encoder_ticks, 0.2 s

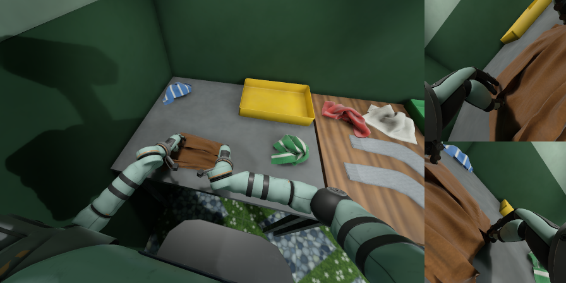R joints 52 11 -79 89 18 -102 124, 461 69 802, 37 1 -93, 93 3 37, 0, tips 14 42 104, 19 45 106, 4 36 104. L joints 0 32 -13 113 21 -49 37, 465 269 804, 37 -4 -93, -92 10 -37, 25, tips 10 -24 104, 18 -69 108, 3 -53 106. Torso joints 265. Base. Head 14 49. Camera 120 21 1382, 56 16 -81, 25 -97 -2
2641,2172,1151,3066,2255,892,3461,0,14,42,104,19,45,106,4,36,104,2043,2407,1905,3338,2289,1493,2471,25,10,-24,104,18,-69,108,3,-53,106,265,0,0,2048,2211,2601

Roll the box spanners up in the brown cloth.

2641,2172,1150,3067,2255,893,3461,1,11,34,103,17,53,107,4,45,105,2043,2407,1905,3338,2289,1493,2471,24,10,-24,104,18,-66,107,3,-54,106,265,0,0,2048,2210,2601
